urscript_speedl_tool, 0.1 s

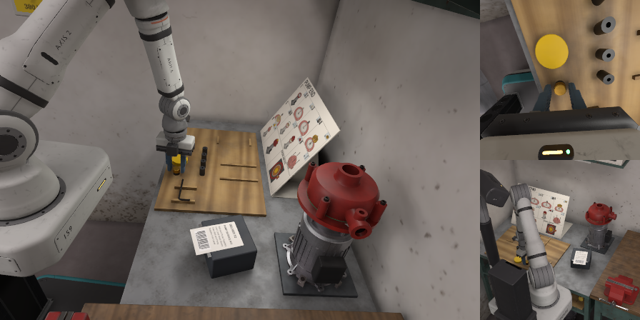R -147 601 768, 0 100 0, 99 0 -11, 33. Base. Camera 637, 6 58 81, 99 -11 0

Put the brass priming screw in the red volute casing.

speedl(in_tool([0.000, 0.000, 0.000, 0.00, 0.00, 0.00]), a=5)
rq_move(255)
set_base([0.000, 0.000, 0.00])
